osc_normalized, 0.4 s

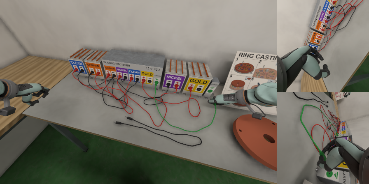R 537 -405 54, 42 -11 -90, 25 97 0, 2, tips 13 28 91, 15 48 91, 6 38 53. L 473 414 162, 11 28 -96, -93 36 0, 8, tips 15 -25 90, 15 -55 91, 6 -36 62. Base. Head 0 34. Camera 184 0 506, 70 0 -72, 0 -100 0

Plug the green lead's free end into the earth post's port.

[0.158, -0.040, -0.014, 0.001, 0.021, -0.105, 1.00, 0.000, -0.006, 0.002, 0.000, 0.000, 0.000, 0.000, 0.000, 0.000, 0.000, 0.000, 0.000, 0.000, 0.000, 0.000, 0.80, 0.000, 0.000, 0.000, 0.000, 0.000, 0.000, 0.000, 0.000, 0.000, 0.000, 0.000, 0.000, 0.000, 0.000]
